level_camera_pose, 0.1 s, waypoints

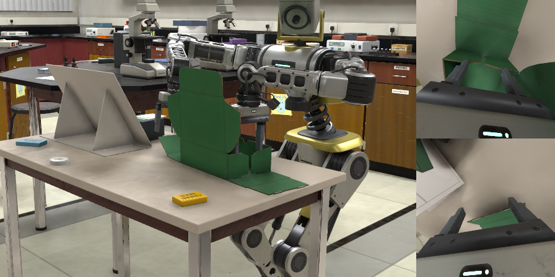R -117 384 1866, -13 99 -5, 91 14 38, 97. L 112 370 1549, -1 100 -2, -82 -2 -57, 75. Base. Camera 454, 0 22 98, 100 -1 0
R471596717487599495591514538097 L528592637499600498418498443075 B500500500

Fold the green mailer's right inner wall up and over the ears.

R474588712488599497596512525097 L529596637500600501417500444077
